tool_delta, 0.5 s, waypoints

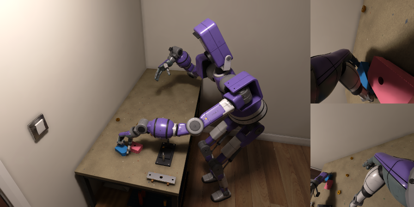R 16 709 1410, -10 51 -86, -84 42 35, 96, tips 15 -12 123, 21 106 124, 4 106 125, -13 107 122. L -251 953 943, -38 83 -41, 74 0 -68, 56, tips 15 4 125, 15 -91 128, 6 -43 70, -10 -40 62. Base. Camera 975, -3 56 83, 100 5 0

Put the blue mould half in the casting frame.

R500500500 L472511461502514490485t501465500i502523500m500500495r500499496 B500500500
